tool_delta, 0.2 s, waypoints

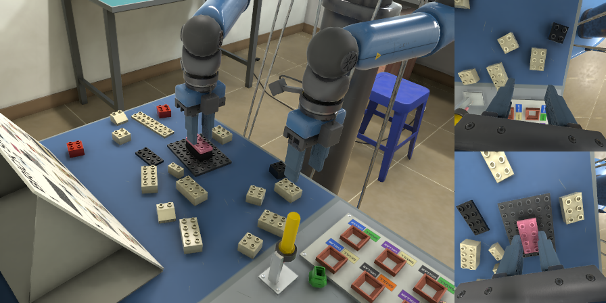R -29 483 709, 0 100 1, 82 -1 57, 28. L 173 441 558, 0 100 0, 82 0 57, 52. Base. Camera 539, 4 59 80, 100 -7 0

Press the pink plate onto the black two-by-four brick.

R500500500500500500482 L500500500 B500500500
